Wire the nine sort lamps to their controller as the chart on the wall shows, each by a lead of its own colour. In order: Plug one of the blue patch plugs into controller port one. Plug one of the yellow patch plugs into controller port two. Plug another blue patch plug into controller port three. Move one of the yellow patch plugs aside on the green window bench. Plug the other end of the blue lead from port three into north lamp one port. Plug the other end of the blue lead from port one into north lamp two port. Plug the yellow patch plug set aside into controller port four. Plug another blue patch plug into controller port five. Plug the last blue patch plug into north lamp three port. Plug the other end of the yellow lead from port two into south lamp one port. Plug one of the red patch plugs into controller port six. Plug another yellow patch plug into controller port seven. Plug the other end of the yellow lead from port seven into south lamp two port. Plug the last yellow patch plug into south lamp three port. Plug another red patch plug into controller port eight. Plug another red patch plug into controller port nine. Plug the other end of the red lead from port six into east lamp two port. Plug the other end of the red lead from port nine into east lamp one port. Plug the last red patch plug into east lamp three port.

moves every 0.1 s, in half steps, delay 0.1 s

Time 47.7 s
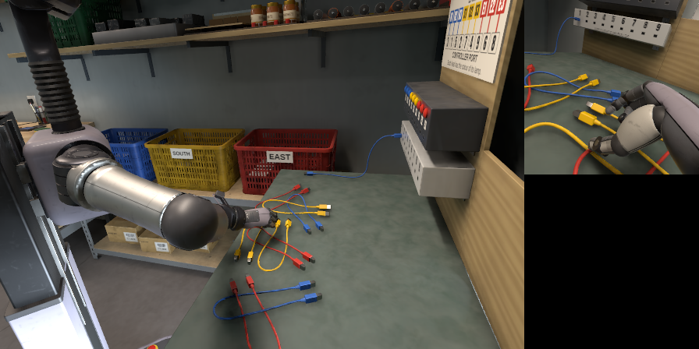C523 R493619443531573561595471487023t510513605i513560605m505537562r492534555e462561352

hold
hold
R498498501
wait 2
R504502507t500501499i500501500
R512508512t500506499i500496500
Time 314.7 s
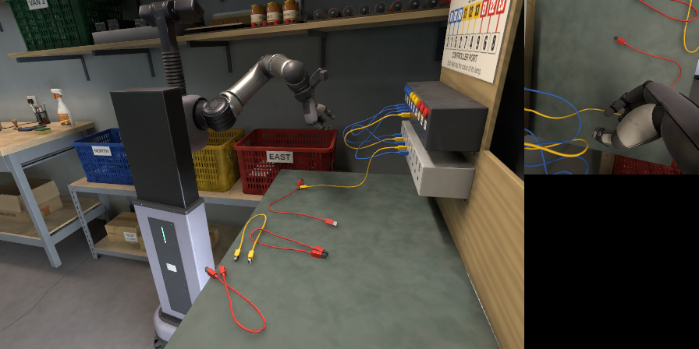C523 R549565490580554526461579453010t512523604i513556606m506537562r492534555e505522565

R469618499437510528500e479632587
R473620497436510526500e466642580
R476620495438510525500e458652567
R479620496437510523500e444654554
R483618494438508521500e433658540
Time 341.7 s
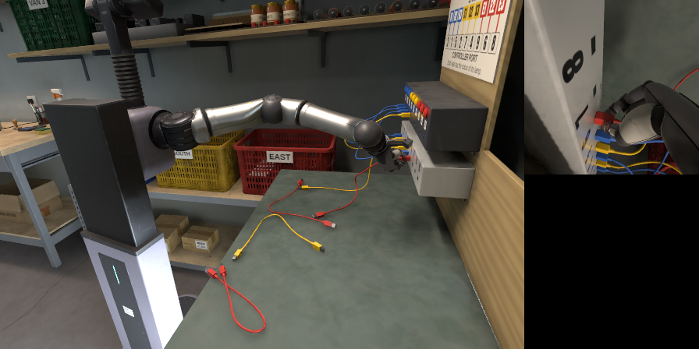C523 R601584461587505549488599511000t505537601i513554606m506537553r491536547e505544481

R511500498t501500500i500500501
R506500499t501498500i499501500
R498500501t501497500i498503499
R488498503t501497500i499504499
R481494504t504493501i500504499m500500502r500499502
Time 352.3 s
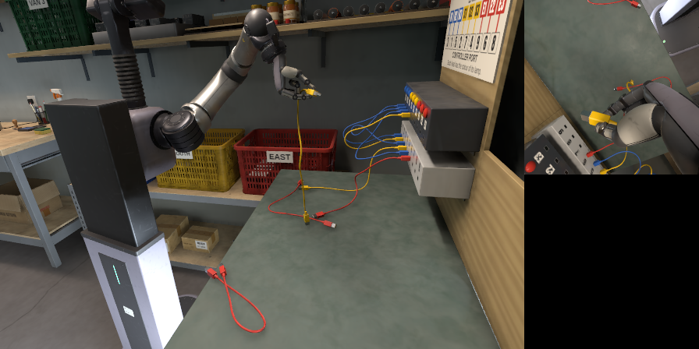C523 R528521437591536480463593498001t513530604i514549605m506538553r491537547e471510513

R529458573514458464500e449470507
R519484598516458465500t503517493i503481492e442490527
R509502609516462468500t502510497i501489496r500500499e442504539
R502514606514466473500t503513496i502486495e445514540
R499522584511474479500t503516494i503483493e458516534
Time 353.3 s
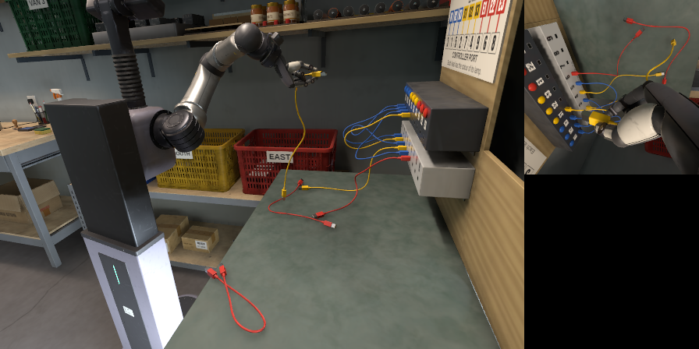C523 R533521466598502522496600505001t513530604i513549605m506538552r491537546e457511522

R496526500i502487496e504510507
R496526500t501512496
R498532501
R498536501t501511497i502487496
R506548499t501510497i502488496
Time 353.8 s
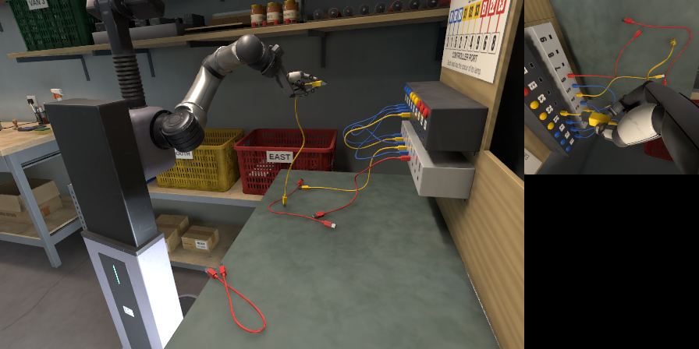C523 R533527466598502522497600505002t512529604i513550606m506538552r491537546e458513523

R516556495t501510497i502489496e524518502
R536566490t501509498i502490497r500500501e538516494
R556570485t501508498i501491497m500499501e548508483
R577572480i501492498r500499501e560506472
R588568476i501491497r500499501e572512464
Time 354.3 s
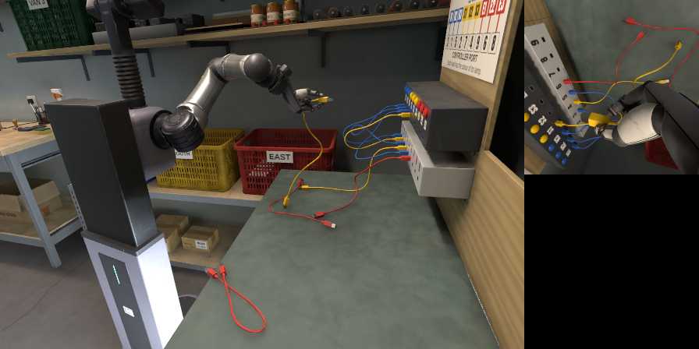C523 R539538465598502522497600505003t512529605i513550606m506538553r491537547e463516523

R591570476t501509497e577522461
R588576476e576530464
R579586481i501492497m500500501e570536465
R570594482i501491497e565542468
R564600483t502511497i502488496e562548468
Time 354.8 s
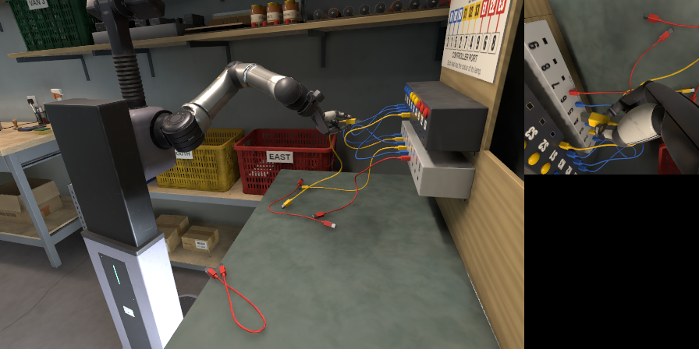C523 R559557459598502522496600505002t512529604i513550606m506537554r491536548e481522514

R561604485t502514496i503485495m500500499e558552468
R561602485t502515495i503484494r500501499e556552465
R560596488e550552463
R564580490t502513496i501487495e545546462
R566562493t502511497i501488496e539544463
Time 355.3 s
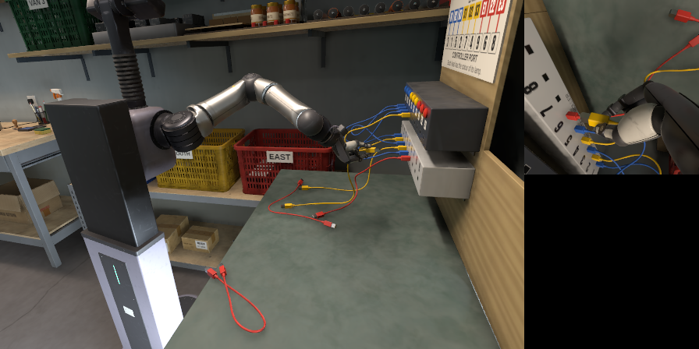C523 R573578456598502522497600505001t512529605i514549606m506537553r491536547e492532507

R566540498t502510497i501490497e534536463
R563520500t501509497i501491497e526526469
R552506502t501508498i501492498r500499501e520518474
R538500501t501506498i501493498m499500502r500499502
R522498501t501505498i501494498m499500503r500499503
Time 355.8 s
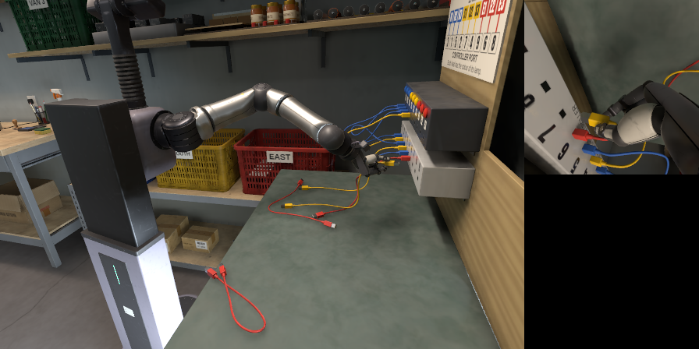C523 R586585456598502522497600505002t512529605i513550606m506537553r491536547e497538501

Rt501505499i501494498m500500504r500499503
Rt501505499i501495498r500499503
R498498501t501507499i501493498m500500502
hold
hold
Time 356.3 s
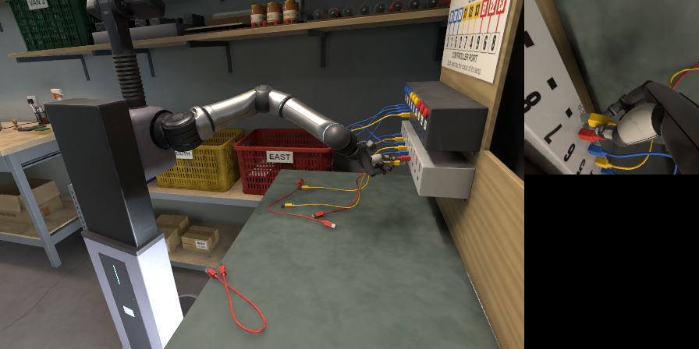C523 R588585456598502522496600505002t512528605i514550606m506537557r491535551e498538500

hold
hold
hold
hold
R504496495504500502500t501505498i500494498
R510496489508500505500i500495499m500500501
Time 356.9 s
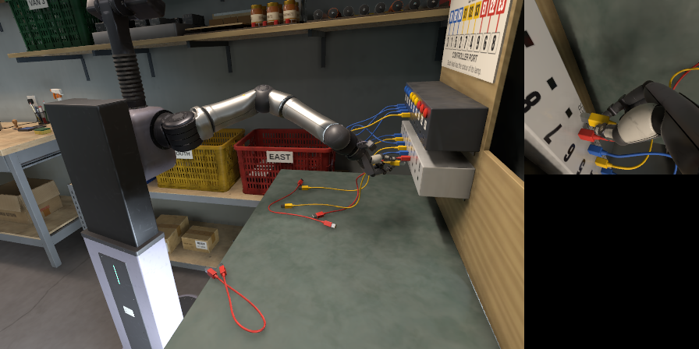C523 R588585456598502522496600505002t512529605i513550606m505537557r491535551e498538500

R515494486511500507500t501504499r500500501
R515494486511502507500t501505499m500500502
R513494490t501506499i501493498m500500501
R510496494
R506498499t501505499i501494499
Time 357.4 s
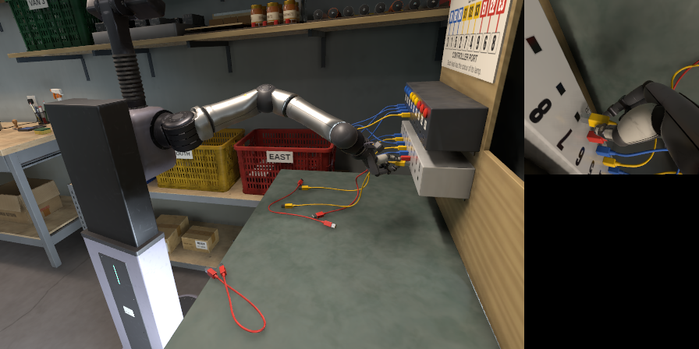C523 R592585453598505521492599512002t512528605i513550606m505537559r491535552e500537494

R504498502i501495499
R502498503
R500498504m500500501r500500501
R502498503
R503498501500498500500
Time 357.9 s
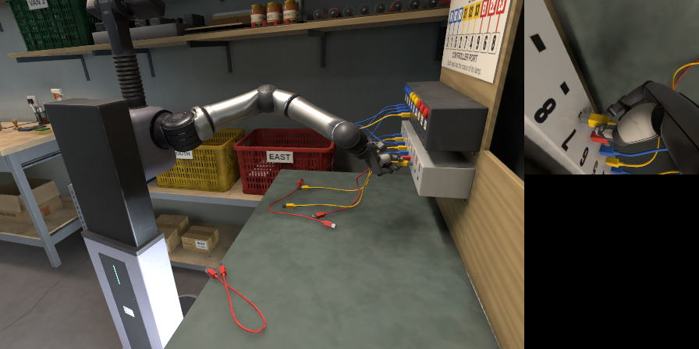C523 R593585454598505521492599512002t512528605i513550607m505537559r491535553e500537494

R501498495500486500500t501504499m500500501
R497498488500474500500r500499501e514508461
R496498481500466500500e519512447
R498498480500464500500e519516442
R501496486500472500500
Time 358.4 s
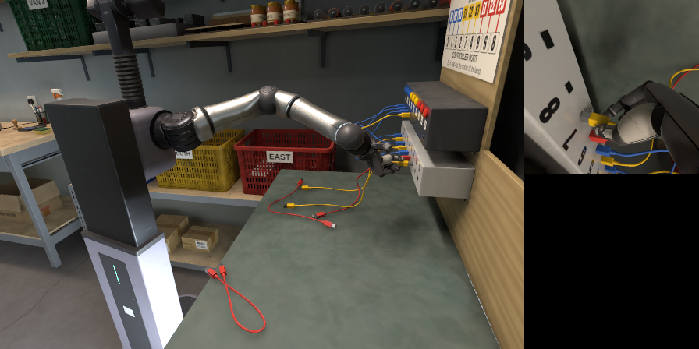C523 R593585452594505535490599511003t512528605i513550607m505537561r491534554e503539487

R502496492502482499500
hold
Rm500500501
hold
hold
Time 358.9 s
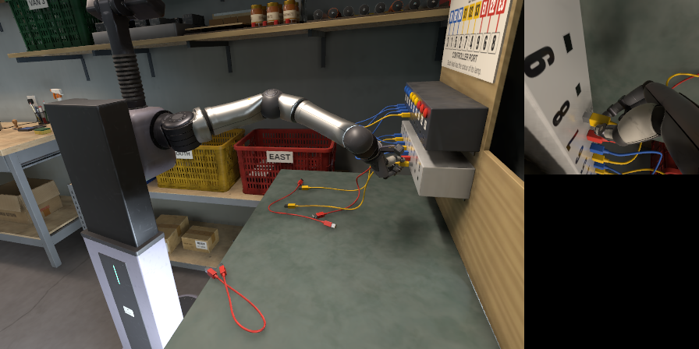C523 R593585451589505545489599510002t512528605i513550607m505537561r491534554e504540482

Rt502513496i502487495
Rt504526490i505474488m500500498r500501498
Rt506537479i508464477m500500497r500500498
R500498500t507540476i509462474r500500498
Rm500500497r500500498
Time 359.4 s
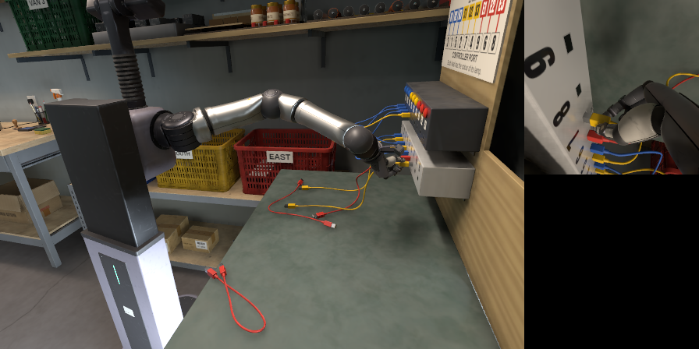C523 R593585451589505544489599510000t511531605i513549606m505537559r491534552e504540482

R500500500t506533483i507466480r500500498
Rt507532483m500500497r500500498
Rt507535480i508464477r500500498
R503498501t509538476i509461473m500500498r500501498
R506498499m500500498r500501498
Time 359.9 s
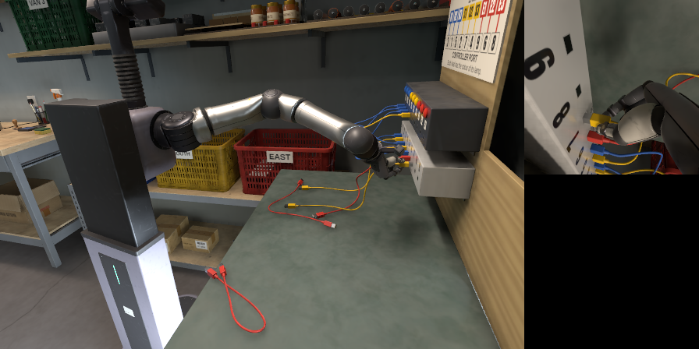C523 R593585451589505544489599510000t510531604i513549606m505537556r491534549e504540482

R510498497t509538477m500500498r500501498
R510498497t508538477m500500498
R510498497
hold
hold
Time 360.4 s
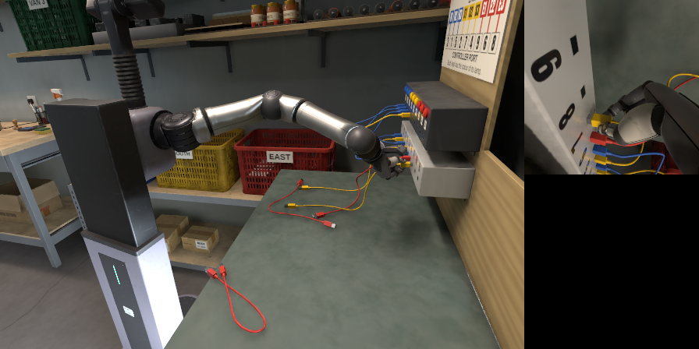C523 R595585450589505545489599510000t509532604i513550606m505537553r491535547e505541480

Rm500501499r500501499
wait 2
R504496500
R507494500
R512494497
R517494497
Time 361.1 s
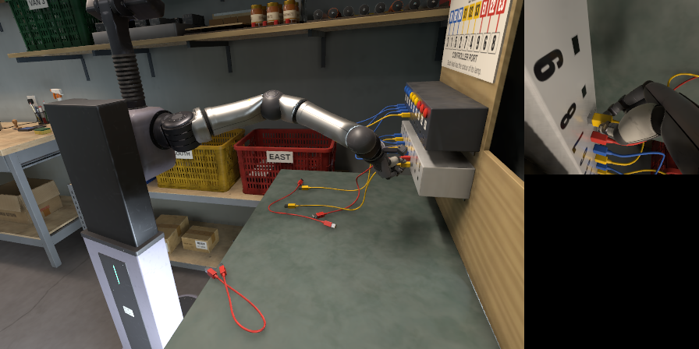C523 R595584450589505545489599510000t509534604i513552606m505538553r491536547e505541480

R520494495
R523496496
R525496495
R525498495
Rt513531480
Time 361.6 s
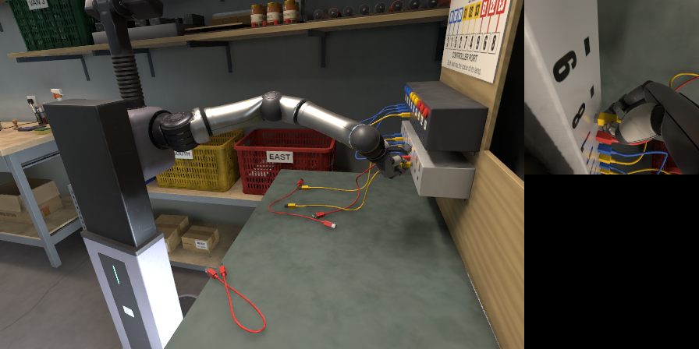C523 R597584449589505545489599511000t504539601i512555607m505538553r491536547e505542477

R520500498
hold
Rt514527483
hold
hold
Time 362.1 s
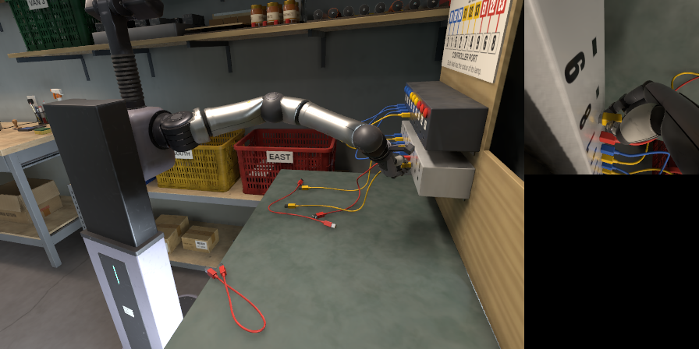C523 R598583449589506545488599511000t502540600i512556607m505538552r491536547e505542476

hold
hold
Rt514527484i510456474
R510500501t507514494i504476492
R505500501t500499500i500501500
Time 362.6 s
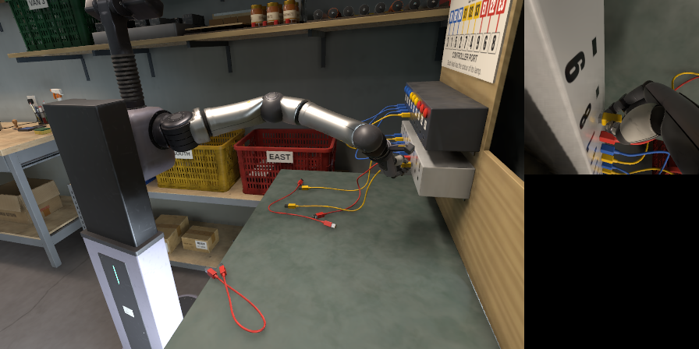C523 R598584449589506545488599511000t502539601i512556607m505538552r491536547e505542476

R503500501t500499500i500502500
R499498503t501498500i500503500
R495498503t501497500i499503499
R490496503t505491501i500504499m500499502r500499502
R486498504497500499500t509487503i500500499m500500504r500499504
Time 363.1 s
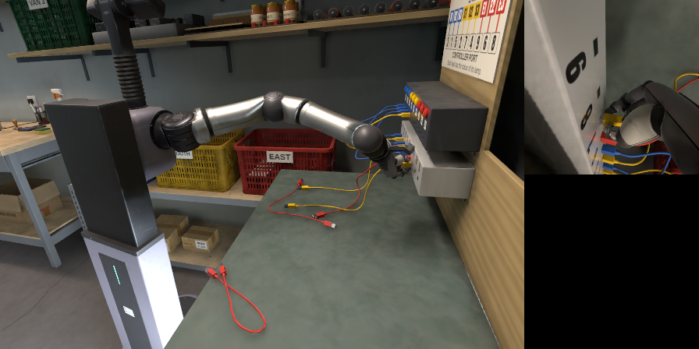C523 R598584449590505544489599510002t502534601i512560606m505538553r491536547e505541477

R482500506496498500500t509489503i501498499m500500506r500500505
R476502510494498501500i501496499m500500505r500499505e496500525
R470504513492498502500t503498501m500500503r500499504e495500531
R470504513492498502500m500498504r500499503e493498532
R474502511t501500500m500499503r500499503e493498527
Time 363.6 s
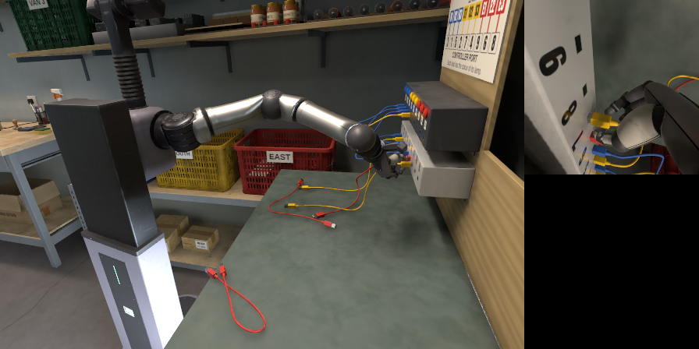C523 R593585451589508545488599506011t511523604i513557605m505537559r491534554e504540483

R482500506497500502500t501500500i500499500m500499503
R490498503498500501500
hold
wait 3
R498496501t500504500i500496500
R499494503
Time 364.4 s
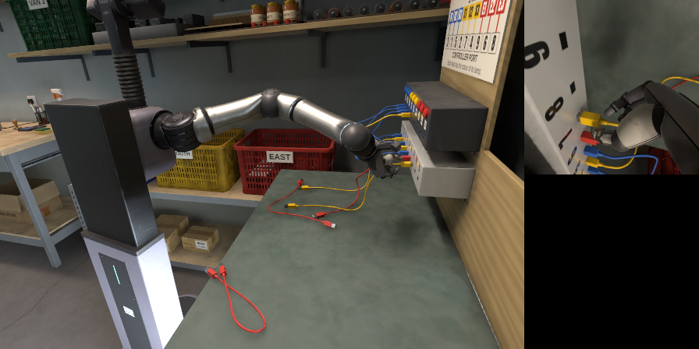C523 R591585452589509545488599504010t512523604i513556605m506536562r491534556e503540485

Rt500504500i500496500
R498494504t500504500i500495500
R499494503t500504500
R503496501t500504500i500495500
R506496499t501502499i501496499
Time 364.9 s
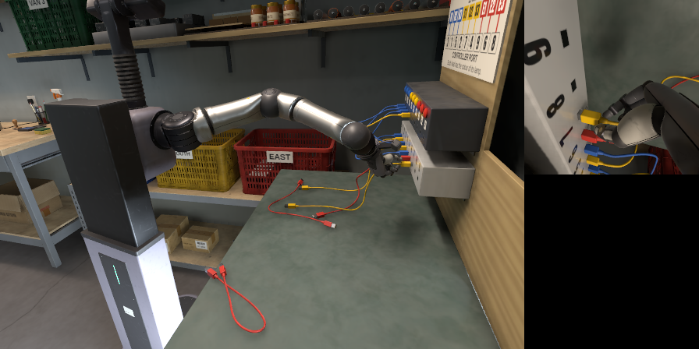C523 R591584452589509545488599504001t512529604i513550606m506536562r491534556e503539485

R510496497t502513495i503485494m500500498r500500498
R513496495t503522489i505475487m500500497
R519498493t502516493i504481491r500500497
R521498492t503515494i504481491m500500497
R523500491t503515494i504479491m500500497r500500498
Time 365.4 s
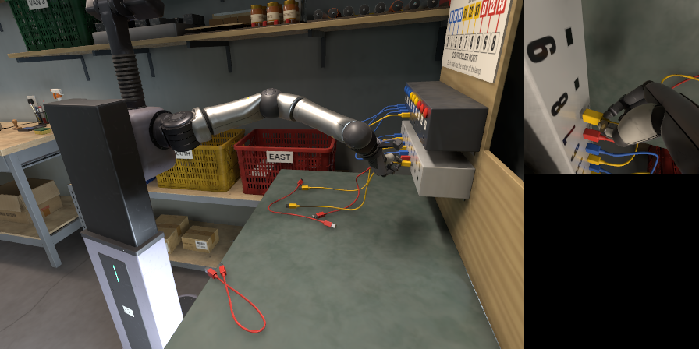C523 R592584452588510546487599504000t512535602i513550605m506536559r491534553e504540483

R521500492t503515493i504478490r500500498
Rt504516492i505477489m500500498
Rt504517492i505475488r500501498
hold
Rt504518491i505473487m500501499
Rt505519490i506472486r500501499
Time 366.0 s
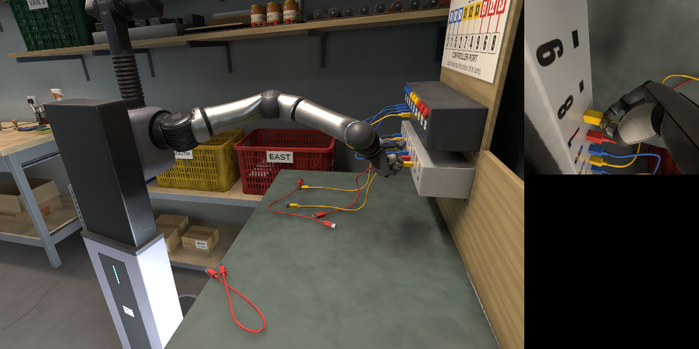C523 R593584451588510546486599505000t511536602i513550605m506537556r491535549e504540482

Rt504517492i505475488
R512498497t503505498i503486495m500500502r500500502
R510498497t502492502i500500499m500498504r500499504
R506498499t502487503i500505500m500498504r500499505
R500498500t502485503i499505500m500499504r500499504
R492498502t502488502i500504500
R473496502t500496500i500502500
R456494500t500501500i500501500m499501501
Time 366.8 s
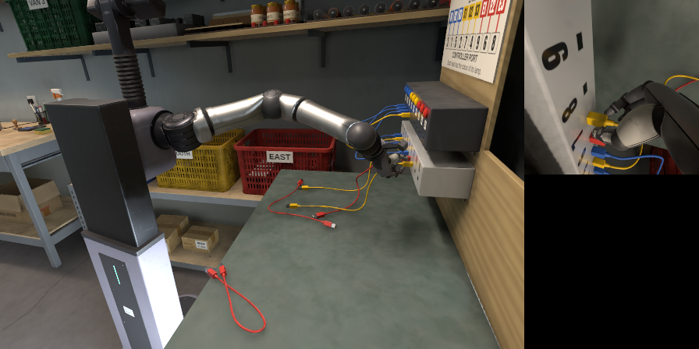C523 R594584451589509545487599504012t513521605i513556605m506536561r491534555e504539483

R436498498i500499500m499501501e488488535
R414500500e484486547
R394498502497496502500m500500501e479484554
R383492507490492506500e475480556
R384488508481486511500e474486555
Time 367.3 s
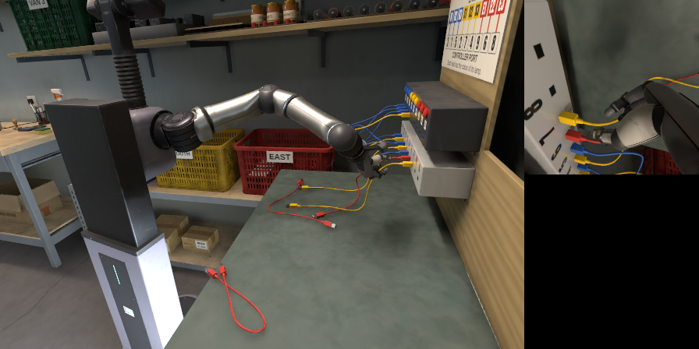C523 R580584451589509545487599504011t513523605i513556605m505537562r491534555e501537491

R396486508472478516500e477496548
R411484506465470523500e482508541
R428484503461464528500e489520532
R438484502457460530500
R444484503458458532500
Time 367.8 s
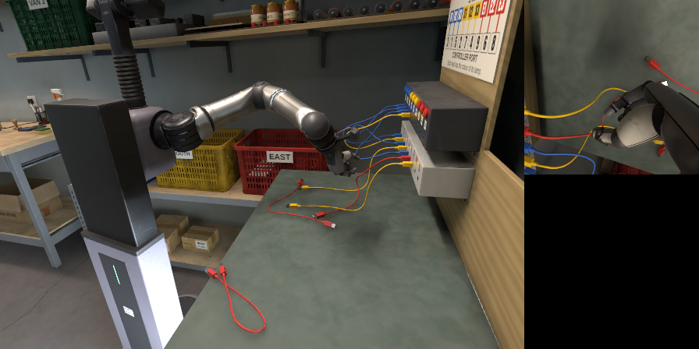C523 R558582452576533556475594478010t513523605i513556605m505536562r491534555e496537502

R446484504458456532500
R446484504461456532500e491506517
R445484505465454530500e490498515
R445484505467450531500e486482515
R445484505471448529500e485476514
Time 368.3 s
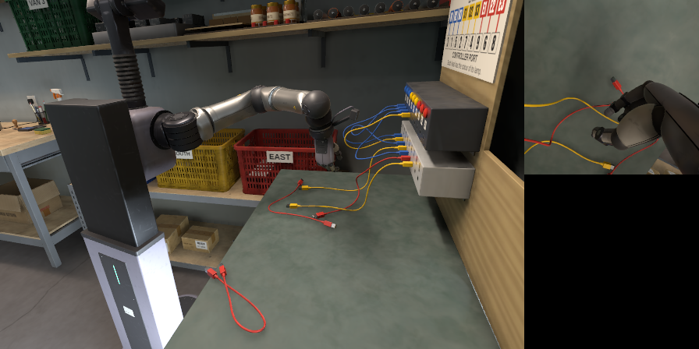C523 R545580453546564561469576443010t513523605i513556605m505536562r491534555e494538506

R445486505475446529500e487482513
R442486504479444527500e487496517
R443488506483440526500e490504515
R441488507488438523500e489502516
R441488507493438520500e489498513
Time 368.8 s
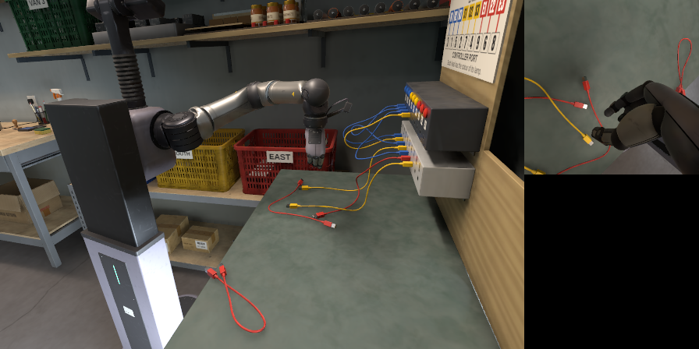C523 R532578454506580559483559421010t513523605i513556605m505536562r491534555e491536510

R444492503499436514500e488494514
R446498499503436512500
R453508495508434509500
R462518490511436507500
R469528486515436502500e505482485
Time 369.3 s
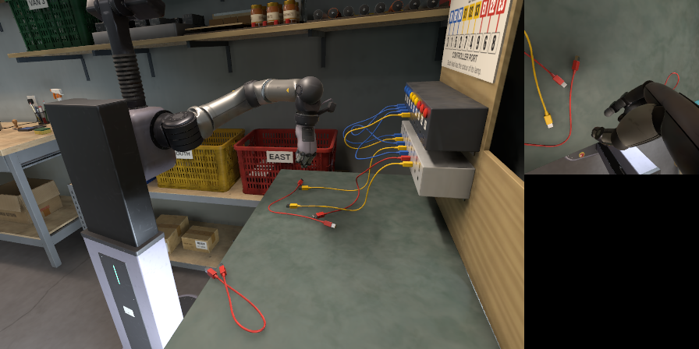C523 R520578454470579554515560421010t513523605i513556605m505536562r491534555e489534511

R475538482518436499500e510484478
R479540480521436497500e515484470
R481542479525438495500e516478465
R481540479525440492500e519478458
R481540479528440488500
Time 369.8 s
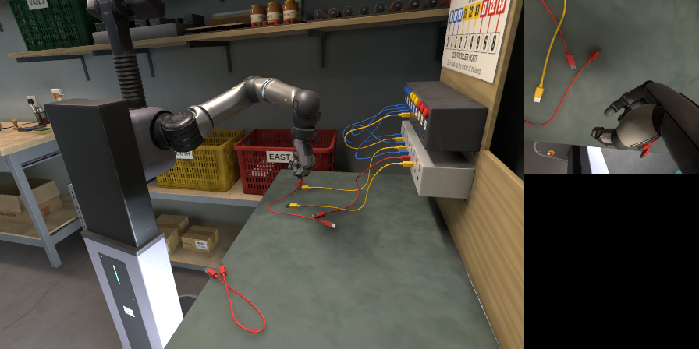C523 R515586450448572546548569446010t513523605i513556605m505536562r491534555e492529505

R482538481530442487500
R482538481531442486500
R482536481530444484500
R482536481532444483500e521484437
R483534482534446482500e521490434
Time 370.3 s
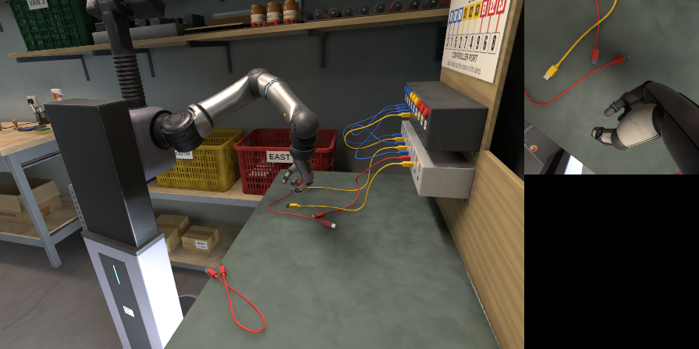C523 R511594445437568537569571487010t513523605i513556605m505536562r491534555e496524493

R483534482534446482500
R483532482535446481500
R481532483535446481500
R482532485537446480500
R484530484537448480500
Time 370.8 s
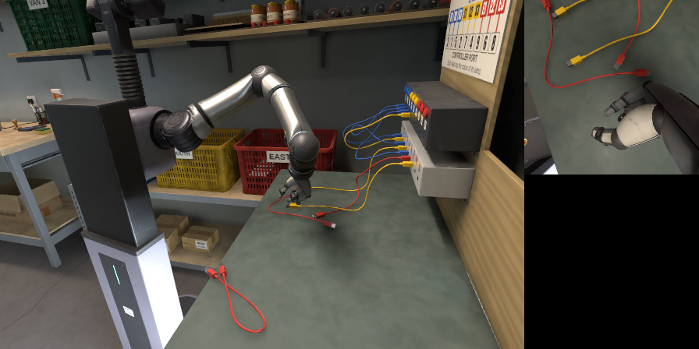C523 R507601441433568528574559533010t513523605i513556605m505536562r491534555e499523478

R484530484537448480500
R484530484537448480500e511524433
R482530485536448479500
R482530485537450480500
R482530485537450480500
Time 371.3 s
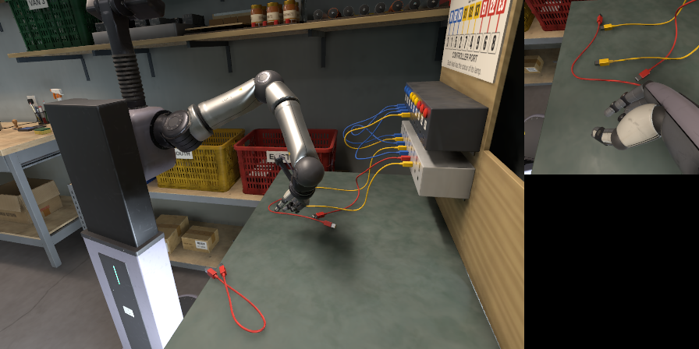C523 R504608437433571521560534572010t513523605i513556605m505536562r491534555e502527463

R484530484535448481500
R485528486535450481500
R486524488532454483500
R487520489525464487500
R490514492517474490500
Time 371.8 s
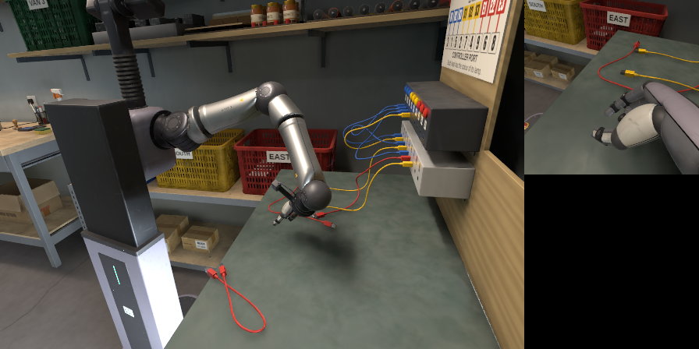C523 R501614434436575517535508593010t513523605i513556605m505536562r491534555e502532454

R494508497510484494500
hold
hold
hold
B501500500
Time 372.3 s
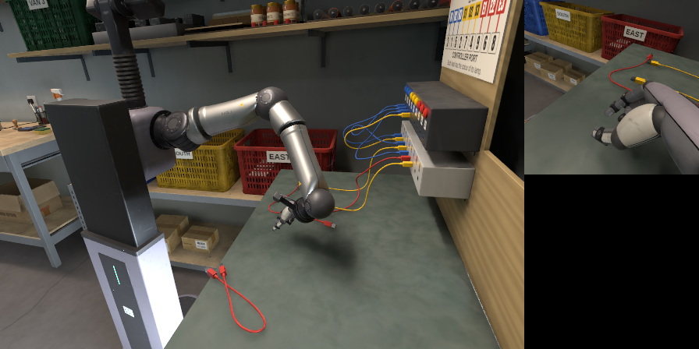C523 R500616433437576516523499597010t513523605i513556605m505536562r491534555e502535451

B508500500
B520499499
B535498498
B547497498
B556497498
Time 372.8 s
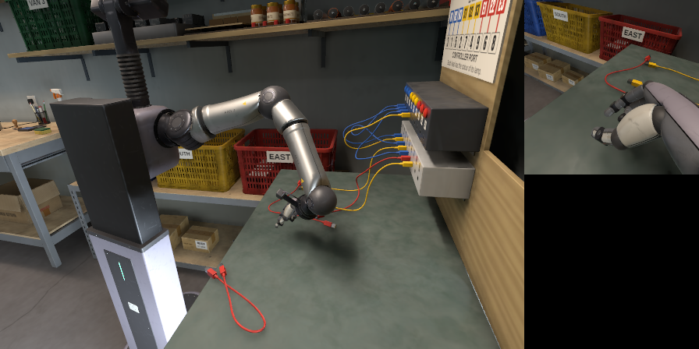C523 R505616440437576516523499597010t513523605i513556605m505536562r491534555e509535462

B562497497
R497498499 B563497497
B560497498
B554497498
B544498498
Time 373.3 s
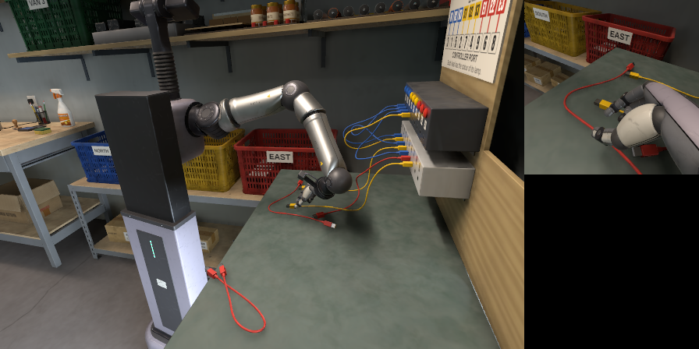C523 R522616467437576516524499597010t513523605i513556605m505536562r491534555e525535487

B531499499
B516499499
hold
R495498496502500499500
hold
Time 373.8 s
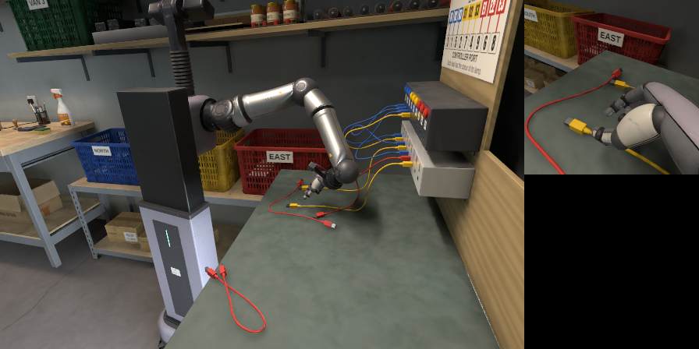C523 R528616476437576516524499597010t513523605i513556605m505536562r491534555e530535494

hold
hold
hold
hold
R495504503500502500500t500496500i500503500
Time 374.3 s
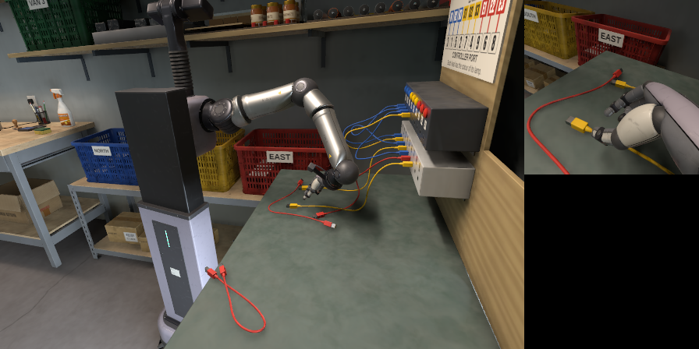C523 R528616475438576517524498597010t513523605i513556605m505536562r491534555e530535494

R488510507
R478522511500506500500
R471532515497508499500
R467540515497508499500
R468540517497508499500
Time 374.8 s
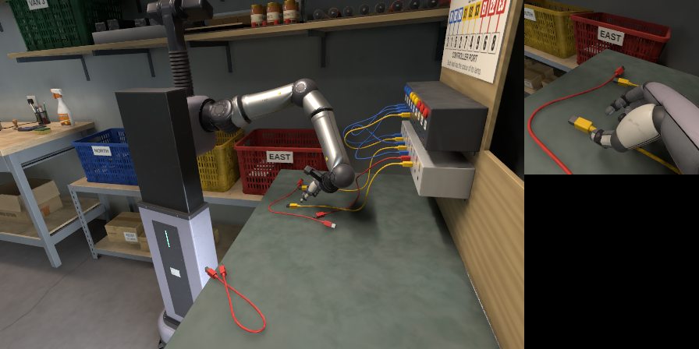C523 R524620477438576519528499596016t513519605i513559605m505536563r491534555e530536493

R473536514
R478530511
R485522506
R490514503
R495506503
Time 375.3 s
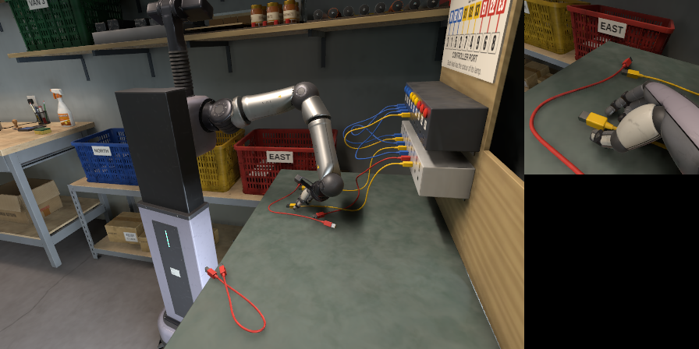C523 R520627479439577520531500595016t513519605i513559605m505536563r491534555e530538491

hold
hold
Rt499506500i500496500
Rt499507500i500490500
Ri500495500
Rt499506500i500494500
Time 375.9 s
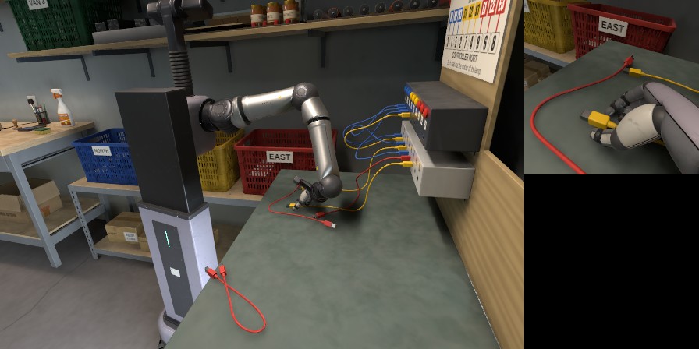C523 R519628479439577520531500595009t514523605i513554606m505536563r491534555e530538491

Rt499505499i501495499
Rt500515495i502484495m500500498r500500498
Rt502525489i505476489m500500497
Rt501520492i504481492r500500497
Rt500510496i502489496m500500497
